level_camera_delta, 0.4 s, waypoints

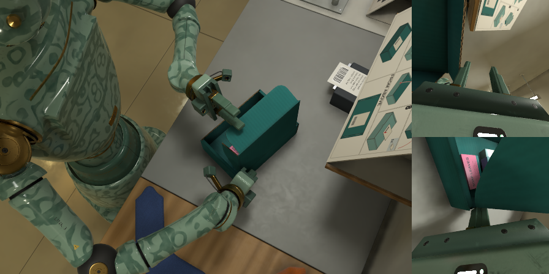R 16 1105 339, 40 67 63, 51 -73 45, 0. L -17 873 405, 65 -25 -72, -18 -97 18, 44. Base. Camera 1161, -9 92 38, 100 10 0

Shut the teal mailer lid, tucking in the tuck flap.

R500500500500500500500 L490539511502500501501
